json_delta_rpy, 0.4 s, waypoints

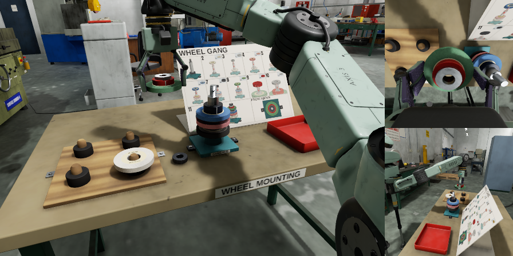R 807 28 188, -1 0 -100, -17 -98 0, 99. Base. Camera 188 247 359, 81 -40 -42, -45 -89 -3

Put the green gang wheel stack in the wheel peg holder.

{"arm": {"position": {"x": 46.8, "y": 101.9, "z": -97.5}, "rotation": {"roll": 0.2, "pitch": -0.3, "yaw": 0.1}, "grip": 0.75}}
